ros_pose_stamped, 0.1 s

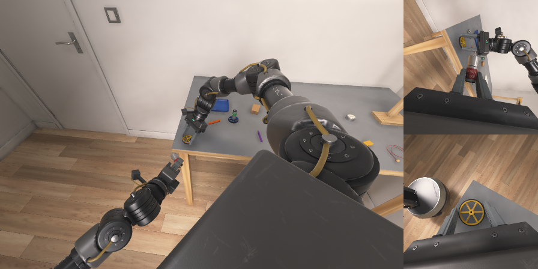R 545 -435 38, 11 54 -83, 98 -18 2, 59. L 411 -262 136, 35 -87 -35, -28 -45 85, 23. Camera 105 -59 674, 46 -51 -73, -74 -68 0
right_pose: {position: {x: 0.5453, y: -0.4350, z: 0.0379}, orientation: {x: -0.735, y: -0.614, z: -0.226, w: 0.178}}
right_gripper: {position: 0.0587}
left_pose: {position: {x: 0.4107, y: -0.2618, z: 0.1363}, orientation: {x: 0.821, y: -0.025, z: 0.228, w: 0.523}}
left_gripper: {position: 0.0232}

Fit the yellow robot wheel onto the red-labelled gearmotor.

right_pose: {position: {x: 0.5421, y: -0.4253, z: 0.0524}, orientation: {x: -0.740, y: -0.601, z: -0.255, w: 0.161}}
right_gripper: {position: 0.0490}
left_pose: {position: {x: 0.4121, y: -0.2622, z: 0.1432}, orientation: {x: 0.822, y: 0.038, z: 0.192, w: 0.534}}
left_gripper: {position: 0.0002}
